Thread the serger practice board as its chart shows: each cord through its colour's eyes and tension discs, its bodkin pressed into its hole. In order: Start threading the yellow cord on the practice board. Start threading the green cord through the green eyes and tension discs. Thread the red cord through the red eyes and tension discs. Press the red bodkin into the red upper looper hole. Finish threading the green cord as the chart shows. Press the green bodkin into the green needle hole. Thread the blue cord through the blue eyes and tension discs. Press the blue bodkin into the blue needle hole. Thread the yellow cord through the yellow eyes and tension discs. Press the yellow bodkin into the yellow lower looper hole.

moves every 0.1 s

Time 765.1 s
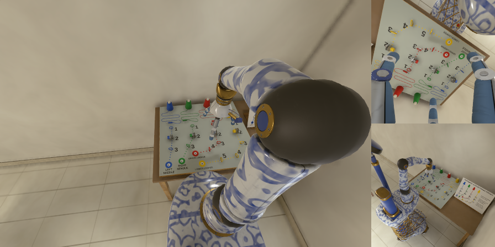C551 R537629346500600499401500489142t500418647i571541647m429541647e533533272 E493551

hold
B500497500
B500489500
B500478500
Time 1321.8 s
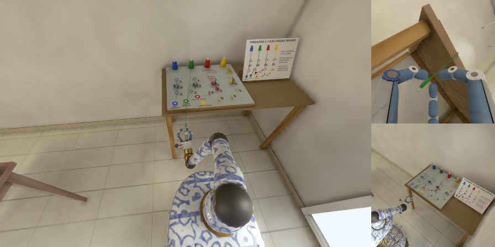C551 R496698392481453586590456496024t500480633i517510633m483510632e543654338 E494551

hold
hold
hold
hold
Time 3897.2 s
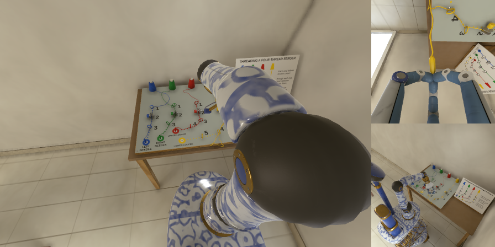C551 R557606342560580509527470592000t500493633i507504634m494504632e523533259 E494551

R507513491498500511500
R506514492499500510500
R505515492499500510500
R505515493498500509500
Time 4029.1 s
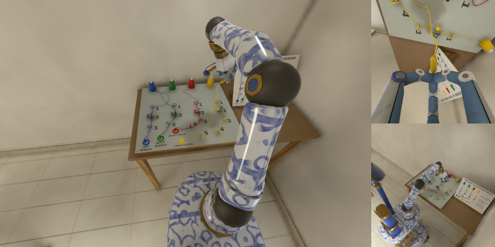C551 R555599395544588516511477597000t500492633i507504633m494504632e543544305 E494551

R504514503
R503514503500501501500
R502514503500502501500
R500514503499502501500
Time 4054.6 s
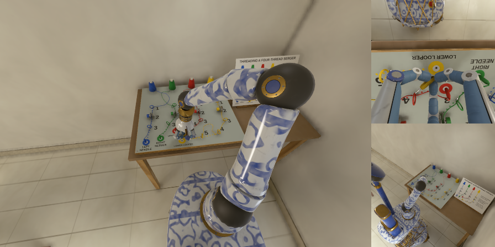C551 R498655346495600495407497536010t500487632i510506631m489507633e549545304 E494551

R500500500499484501500
R500499500499484501500
R501500500499484501500
R501500500499484500500
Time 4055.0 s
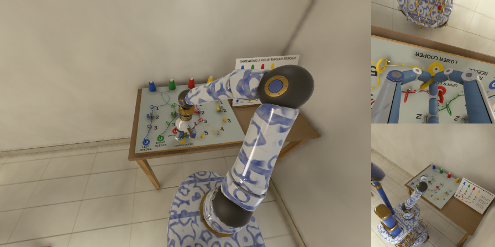C551 R498655346495600492401496512010t500487632i510506631m489507633e552547307 E494551

R501500500499484500500
R500500500499484501500
R501500500499484501500
R501500500498484500500
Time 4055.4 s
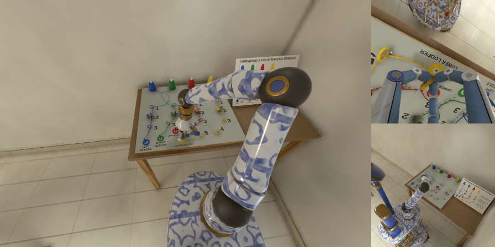C551 R499655346496599489401495487010t500487632i510506631m489507633e554550310 E494551

R501499501498484500500e508510510
R501499501498484501500
R501500501498484501500
R501500500498484500500
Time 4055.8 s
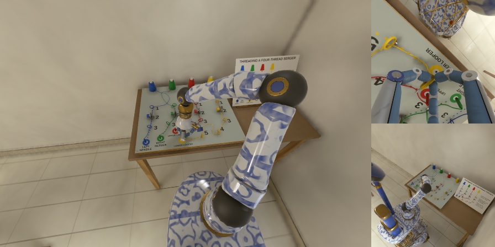C551 R499655346499599485407493464010t500487632i510506631m489507633e557554314 E494551

R501500500498484500500
R501500501499484501500
R502501502498484500500
R502500502497484499500
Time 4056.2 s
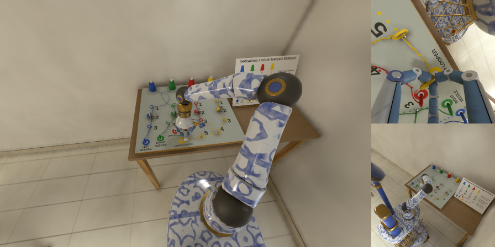C551 R500655347503598482419491442010t500487632i510506631m489507633e559557317 E494551

R501501502497484499500
R501502502498484499500
R501502502498484499500
R501502502498484499500
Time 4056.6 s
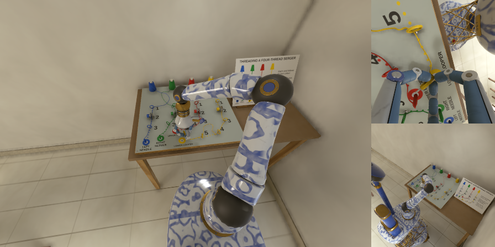C551 R501656348508597479435490424010t500487632i510506631m489507633e558561321 E494551

R501502502497484499500
R500502502497484498500
R500503502498484498500
R500504503498484499500e497510510
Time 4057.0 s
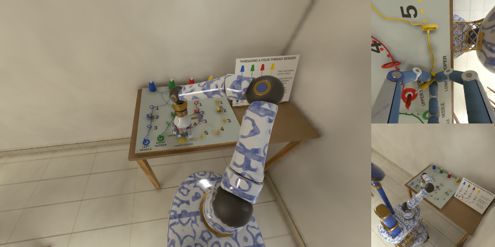C551 R501657349516596478455487411010t500487632i510506631m489507633e556564325 E494551

R501505503498484498500e497511511
R501505504498484498500e494509509
R500505503498484498500
R501506502498485497500
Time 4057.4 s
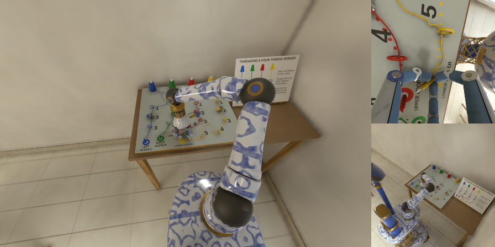C551 R501660350524595479478485404010t500487632i510506631m489507633e554568329 E494551

R500507502499487498500
R500507501499490499500
R500506500
R500505500
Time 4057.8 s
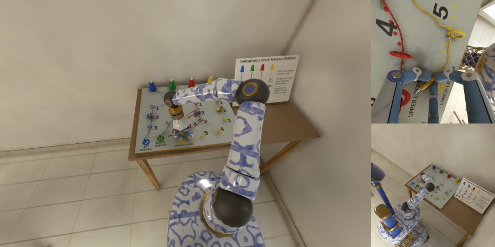C551 R502663351528594481489483402010t500487632i510506631m489507633e552571331 E494551

hold
hold
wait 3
R499498500500499500500
R498496500
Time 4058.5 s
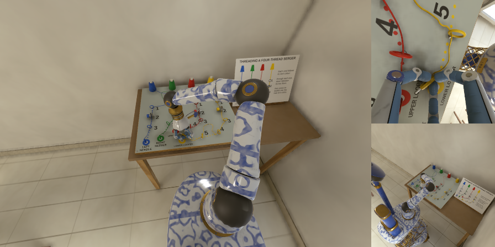C551 R501662351528594481490483402010t500487632i510506631m489507633e552571331 E494551

R497494499
R496494499501499501500
R495494499501498501500
R495494500500498501500
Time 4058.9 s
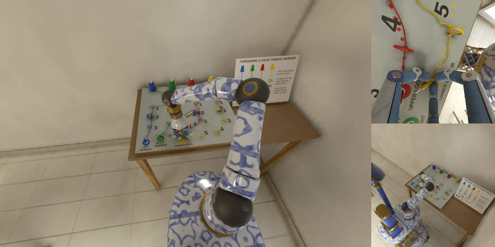C551 R499660350527595483492484402010t500487632i510506631m489507633e551569331 E494551

R493496500500497500500
R492498499500496500500
R492499499500496500500
R493501500499497499500
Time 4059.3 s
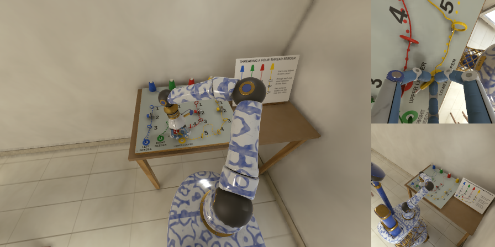C551 R496659350528595484497484401010t500487632i510506631m489507633e548569331 E494551

R493503500499497499500
R493505500500497499500
R496506500500498500500
R498506500500498500500
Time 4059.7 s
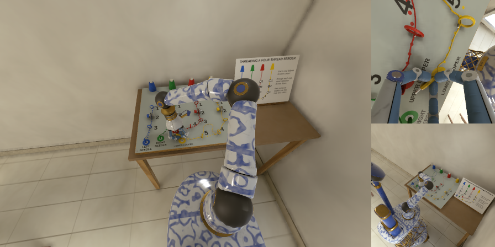C551 R494661351530594484500483401010t500487632i510506631m489507633e545571333 E494551

R500505500
R500504499
hold
R501500500
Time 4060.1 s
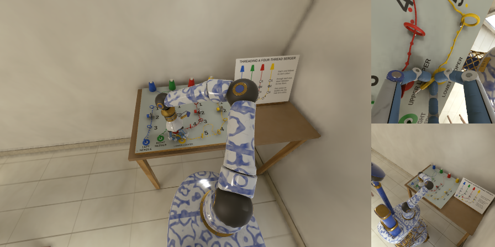C551 R494663350530594484501483401010t500487632i510506631m489507633e545572334 E494551

hold
hold
R500500500
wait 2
R500500500e502504502
R500501500
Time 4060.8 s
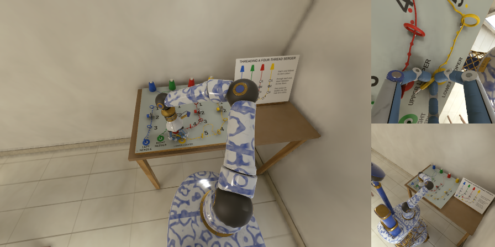C551 R494663350530594484501483401010t500487632i510506631m489507633e545573334 E494551

hold
R500501500
R500502500
hold
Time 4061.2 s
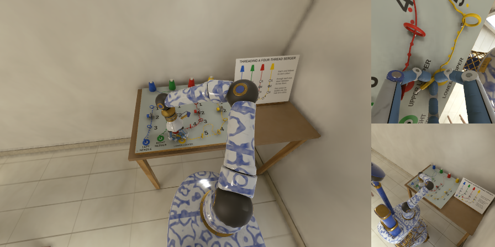C551 R494664350530594485501483401010t500487632i510506631m489507632e546573334 E494551

hold
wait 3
Rt500501500i501500501m500499500
Rt500499500i502501501m499500500
Ri503501501m498500500
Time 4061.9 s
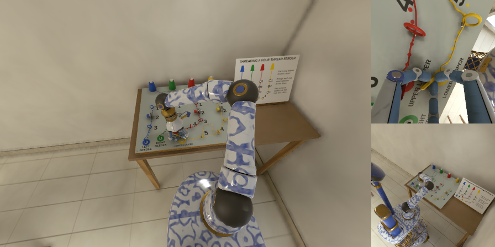C551 R494664350530594485501484401011t500487632i511506632m489508632e546573334 E494551

Rt500498501
R500501500i502501501
Rt500498501m498499501
Ri501501501
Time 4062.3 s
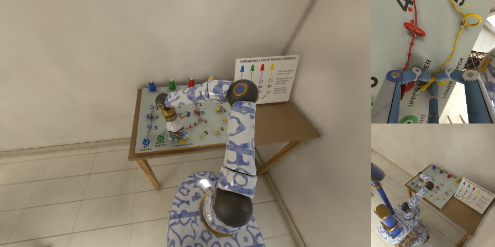C551 R494664350530594485501484401013t500486632i513507632m488508632e546573334 E494551

Rm498499501
hold
Rt500498502
Rm497499501
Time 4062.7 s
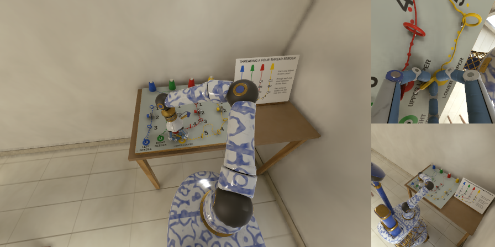C551 R494664350530594485501483401013t500486632i513507633m488508632e546573334 E494551

hold
Rm497499502
hold
hold
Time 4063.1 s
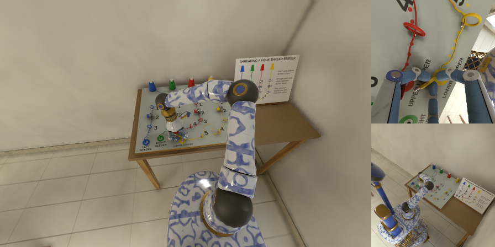C551 R494663350530594485501484401014t500486632i513507633m487507632e546573334 E494551

R500500500t500498502
hold
Rt500498502
hold
R500500500m499500501
hold
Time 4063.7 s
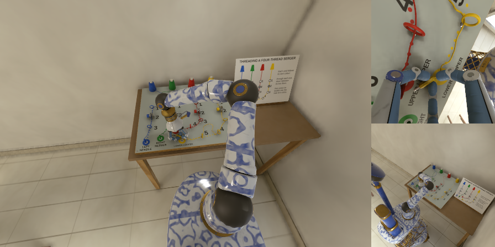C551 R494663350530594485501483401015t500485634i513507633m486507633e546573334 E494551

Rt500499501m499501501
hold
R500500500t500499500m500501500
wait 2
Rm501500500
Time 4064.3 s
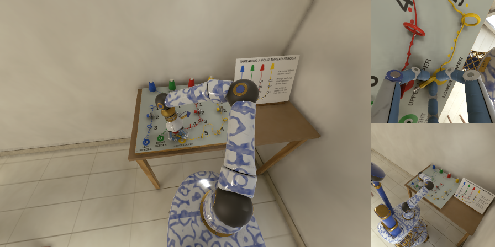C551 R494663350530594485501483401016t500483633i513508633m486508633e546573334 E494551

Rt500498500i501501500m499501500
hold
hold
Rt500499500
hold
Rt500500499m500500499
hold
hold
Rt500501500
Rt500499500i502501499m498501500
Ri502501500
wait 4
Rt500497500i503501500m498501500
hold
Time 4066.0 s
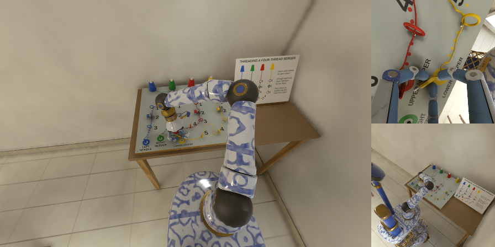C551 R494663350530594485501483401023t500480632i517510633m483509632e546573334 E494551

Ri502501500m498501500
hold
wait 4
R500499500500500501500
R501498500501500501500
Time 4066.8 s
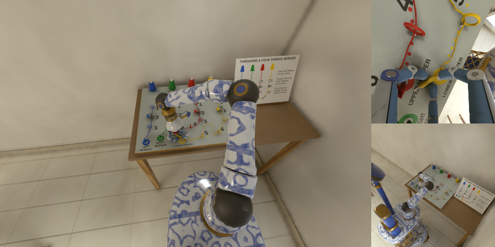C551 R494663350529594485501484401026t500479632i518510633m482510632e546573334 E494551

R501494500502500502500
R500491500502500504500
R501489500502500506500
R501488500503500507500
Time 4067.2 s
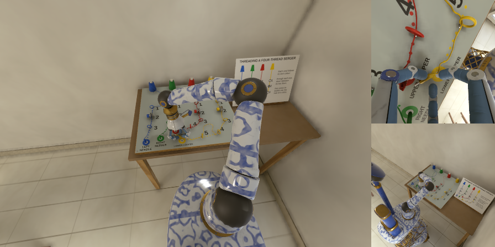C551 R494659350523597488502487401026t500479632i518510633m482510632e550570331 E494551

R501486499504500507500
R501486499504500508500
R501487500504500508500
R501489500504500507500
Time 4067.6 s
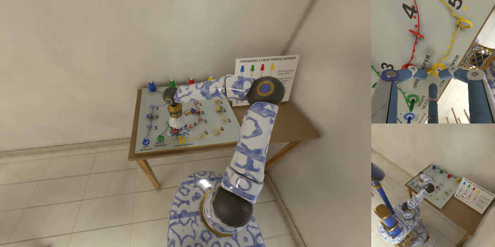C551 R494654350512599495504494400026t500479632i518510633m482510632e557565325 E494551

R500494500502500504500
R500498500
hold
hold
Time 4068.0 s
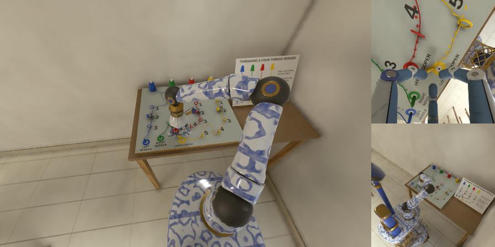C551 R494653350509599496504495400026t500479632i518510633m482510632e559564324 E494551

R500499500501513500500t500502500i498499500m502499500
R500499500502526501500i497499499m502499499
R500498499503530501500i499499500m501499500e498491492
R500498499502530500500t500502500i498499499m502499499
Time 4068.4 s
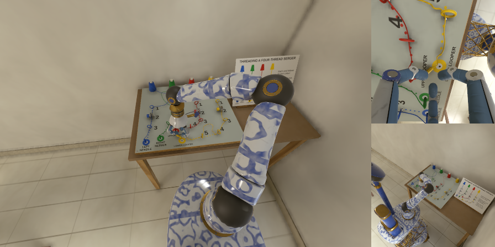C551 R494652350507600496468499405022t500481632i516509632m483509632e558561321 E494551

R500499500502530500500t500500501i501500500m500500501
R499499500502530501500
R500498500503530501500t500499500i501500500
R500498500503529500500
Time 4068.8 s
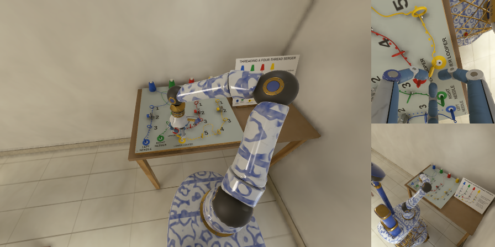C551 R494652350505600498429502430023t500481633i517509632m483509633e555555317 E494551

R499499499502529500500
R499499499501530501500
R500499499501530502500e496492492
R500499500501530502500
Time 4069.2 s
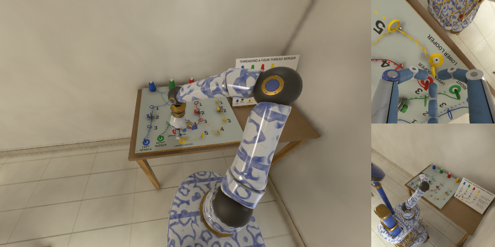C551 R493652350503600498405502468023t500481632i517509632m483509633e552551312 E494551

R500499500501529502500
R499499499501529502500
R499499499501530502500
R500499500501530502500
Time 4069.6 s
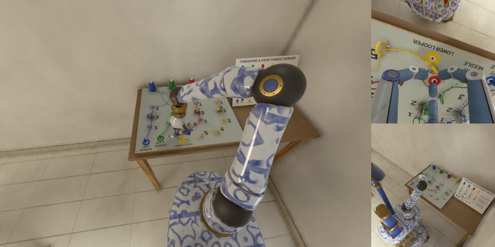C551 R493651350499600500401499513023t500481632i517509632m483509633e549547308 E494551

R500499500501529502500
R500499499500529503500
R500500499500530503500e496495491
R500500500499530504500
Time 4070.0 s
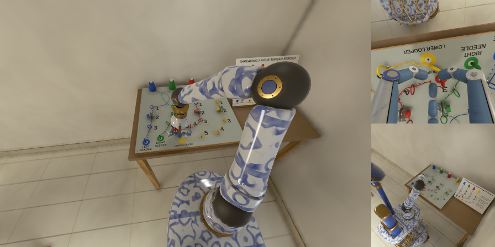C551 R493651350496600502417495556023t500481632i517509632m483509633e546543303 E494551

R500500500499529505500
R500500500499529505500
R500500499499529505500
R500500499498529505500
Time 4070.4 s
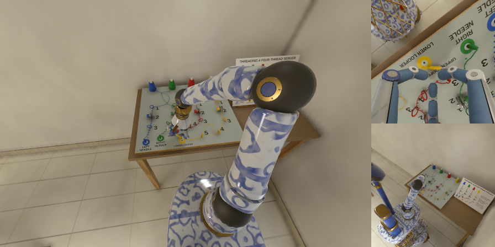C551 R493651349489599504450491586023t500481632i517509632m483509633e543541299 E494551

R500500500498529505500
R500500500499529505500
R500500499499529505500
R499500499498529506500
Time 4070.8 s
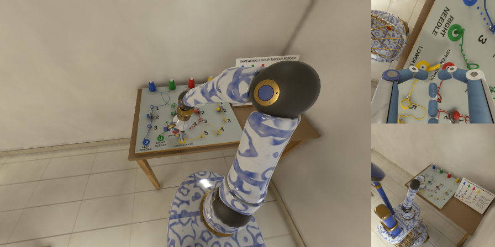C551 R492651349484598508494491599023t500481632i517509632m483509633e541539295 E494551

R500501500496529507500
R500500500495528507500
R500501499495528507500
R500501499495528508500e502498496
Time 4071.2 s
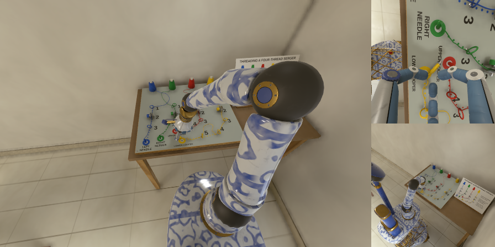C551 R492652349478597509537500593023t500481632i517509632m483509633e539538292 E494551

R500501500495528508500
R501501500495528508500
R500501499495528508500
R500501499495528508500
